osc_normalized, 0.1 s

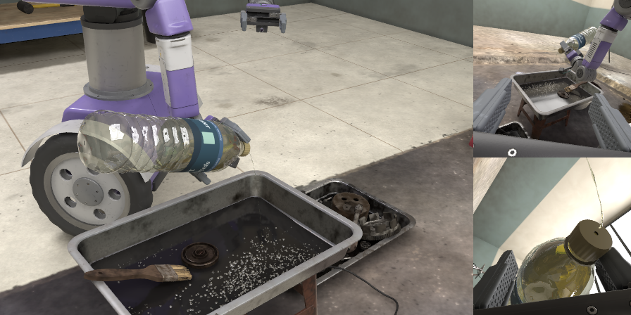R 434 -548 485, 55 -81 20, 58 54 61, 88. L 403 73 557, 20 -98 -7, -98 -20 4, 94. Camera 618 -1321 907, -18 86 -47, 98 21 1

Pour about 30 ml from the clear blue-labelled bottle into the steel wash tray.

[0.000, 0.000, 0.000, 0.000, 0.000, 0.000, -0.77, 0.000, 0.000, 0.000, 0.000, 0.000, 0.000, -1.00]
